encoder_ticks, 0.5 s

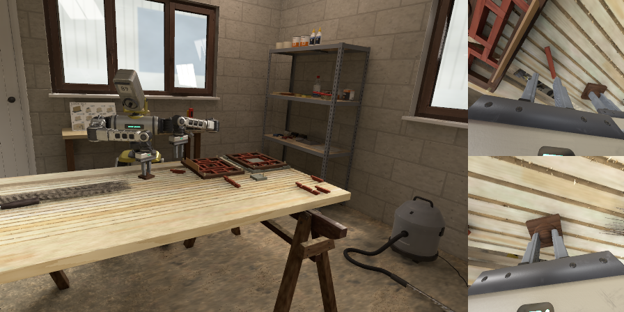R joints 89 -6 -88 71 -92 91 29, 429 105 780, 0 0 -100, 74 -68 0, 24. L joints 101 72 -85 125 -78 101 100, 339 281 857, 0 0 -100, 71 -71 0, 30. Torso joints 232. Base. Camera 2046 290 1312, -95 18 -25, 17 98 6
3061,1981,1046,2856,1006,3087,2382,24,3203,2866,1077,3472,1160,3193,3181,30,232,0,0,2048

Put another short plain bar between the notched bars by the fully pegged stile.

3128,2007,1101,2915,1060,3153,2304,0,3160,2867,1052,3452,1108,3151,3365,30,232,0,0,2048
